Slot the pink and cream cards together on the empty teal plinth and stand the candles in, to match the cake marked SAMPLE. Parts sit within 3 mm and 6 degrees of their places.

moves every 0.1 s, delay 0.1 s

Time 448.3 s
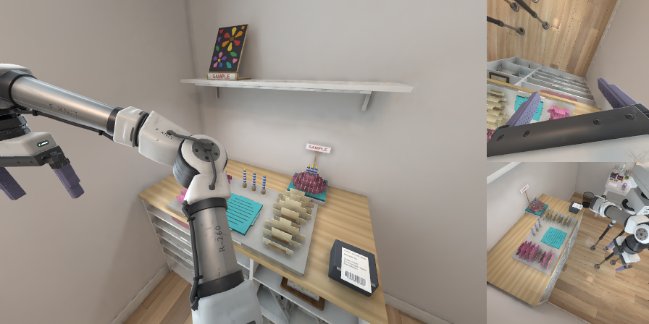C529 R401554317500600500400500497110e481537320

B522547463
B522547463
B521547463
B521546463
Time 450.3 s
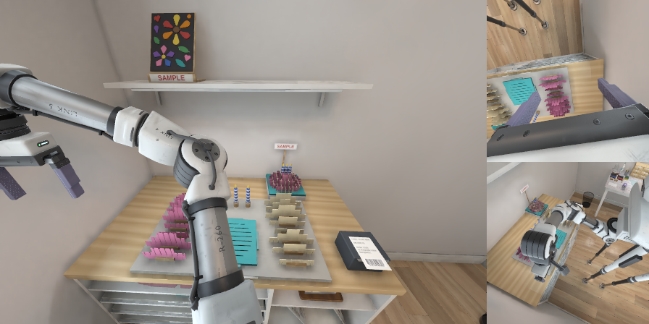C529 R401554317500600500400500497110e481537321

B509520485
B508518486
B506515488
B505512490
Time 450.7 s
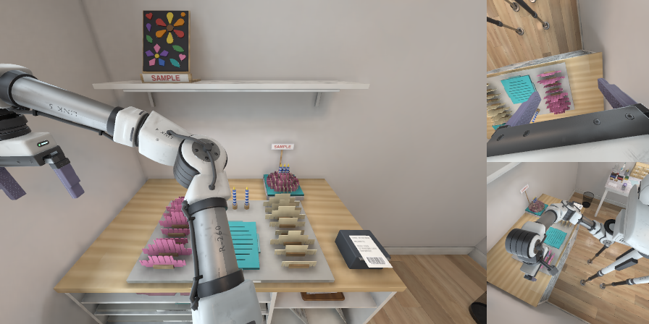C529 R401554317500600500400500497110e481537321

B504510492
B504508493
B503506495
B501504497
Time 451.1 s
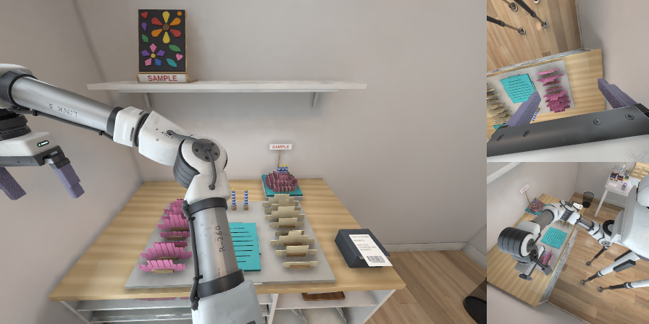C529 R401554317500600500400500497110e481537321

hold
hold
hold
hold
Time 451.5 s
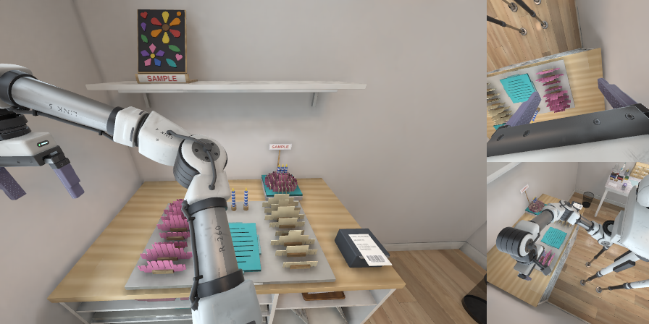C529 R401553317500600500400500497110e480537321

hold
hold
R503504503500503500460
R508510508500507500460
R515520514500515500460
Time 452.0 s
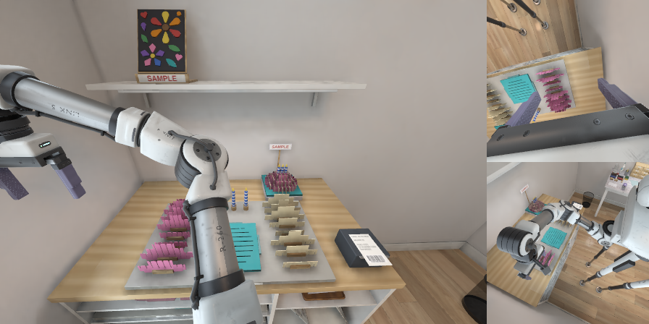C529 R402555318500600500400500500110e481537322

R521528520500523500500
R524534523500531500500
R525536523500535500460
R524536522500537500460
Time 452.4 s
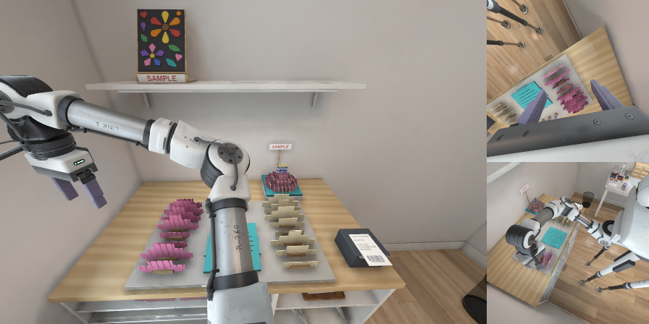C529 R410567326500600500407500536077e492541326

R523535522500537500460
R522537521500538500460
R522539521500538500460
R522542521500536500460
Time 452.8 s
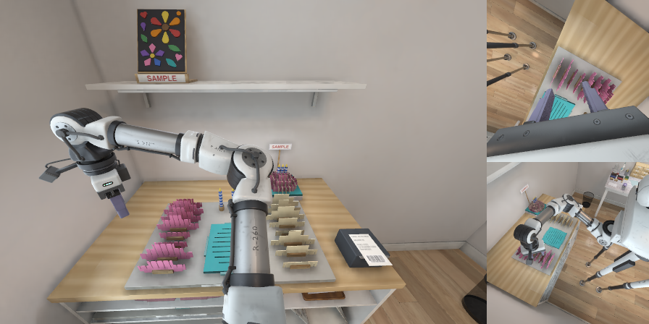C529 R420582335500600501438500579047e505545328

R523546521499534500472
R522549520500530500500
R520550518500525500500
R516548515500518500500
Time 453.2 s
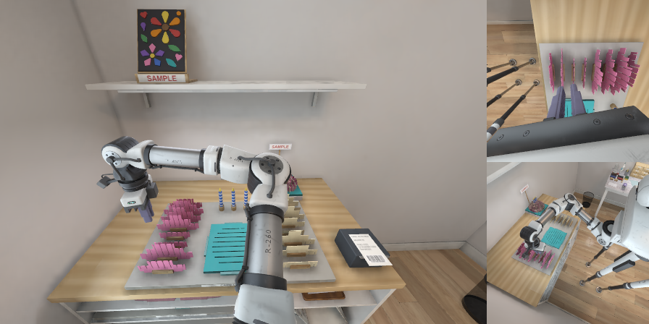C529 R429602343500600500480500598012e516551329

R512543512500513500500
R508532507500507500500
R505520504500504500500
R502509502
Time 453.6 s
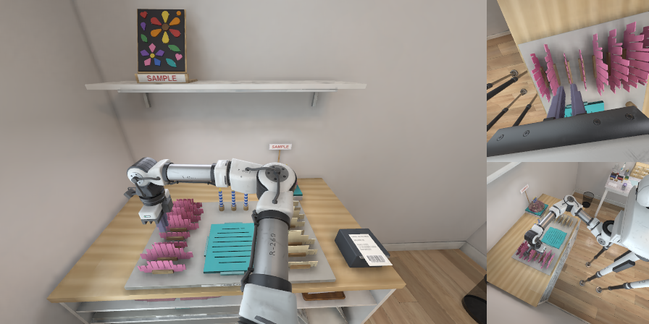C529 R434618347500600500497500600012e522558330

hold
hold
hold
R499505500
R500512500
